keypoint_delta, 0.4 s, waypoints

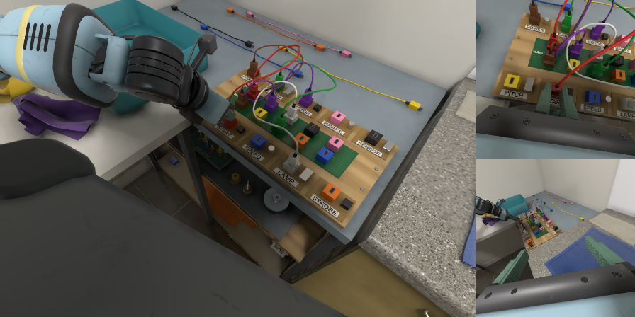R 447 163 15, -34 40 85, 93 -1 38, 110. L -26 344 367, 42 79 46, 72 2 -69, 17. Base. Head 28 55. Camera 1264, 0 82 57, 100 0 0

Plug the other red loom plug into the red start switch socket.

R501501502500500501500500501 L503517504483506505507507482
